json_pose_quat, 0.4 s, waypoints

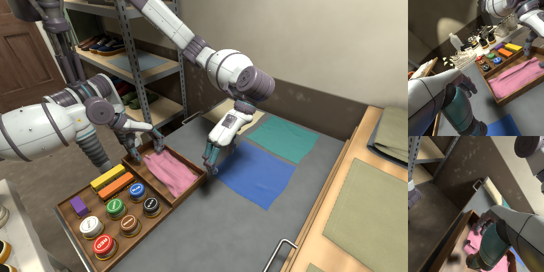R 312 -37 46, 30 -15 -94, 23 97 -8, 65, tips 21 16 153, 30 104 154, 6 100 154. L 620 0 136, 0 -2 -100, 20 98 -1, 80, tips 21 -8 153, 30 -108 155, 6 -108 154. Base. Camera 804 -412 606, -39 66 -64, 87 50 -2
{"right": {"position": [0.312, -0.037, 0.046], "rotation": [0.158, 0.108, 0.980, -0.059], "gripper": 0.065, "thumb": [0.021, 0.016, 0.153], "index": [0.030, 0.104, 0.154], "middle": [0.006, 0.100, 0.154]}, "left": {"position": [0.620, 0.000, 0.136], "rotation": [0.003, 0.101, 0.995, -0.007], "gripper": 0.080, "thumb": [0.021, -0.008, 0.153], "index": [0.030, -0.108, 0.155], "middle": [0.006, -0.108, 0.154]}, "base": [0.000, 0.000, 0.000]}

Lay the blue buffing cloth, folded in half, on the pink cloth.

{"right": {"position": [0.380, 0.006, 0.113], "rotation": [0.037, 0.105, 0.994, -0.015], "gripper": 0.063, "thumb": [0.021, 0.017, 0.153], "index": [0.030, 0.100, 0.155], "middle": [0.006, 0.099, 0.154]}, "left": {"gripper": 0.079, "index": [0.030, -0.108, 0.154]}}
